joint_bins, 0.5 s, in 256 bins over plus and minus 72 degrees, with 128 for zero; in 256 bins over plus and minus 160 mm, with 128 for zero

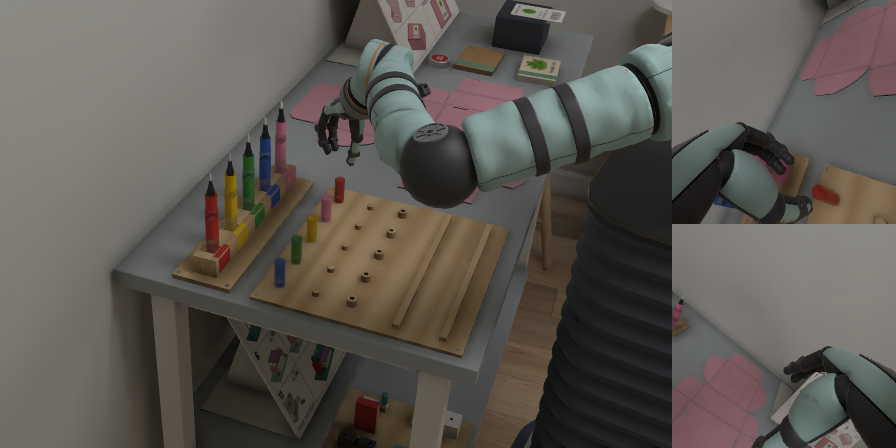R joints 116 76 -70 123 -123 106 -139, 419 -157 423, 0 0 -100, 100 0 0, 81, tips 13 -10 103, 18 89 104, 3 90 105. L joints 57 50 -57 100 65 -70 62, 547 146 91, 0 0 -100, -94 35 0, 34, tips 13 -16 104, 20 -63 105, 5 -62 105. Torso joints 273. Base. Camera -19 1213 765, 39 -73 -56, -87 -50 5

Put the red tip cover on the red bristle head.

128 128 128 128 128 128 128 255 128 128 128 128 128 128 128 128 128 125 126 127 126 124 131 127 106 128 128 128 128 128 128 128 128 128 128 128 128 128
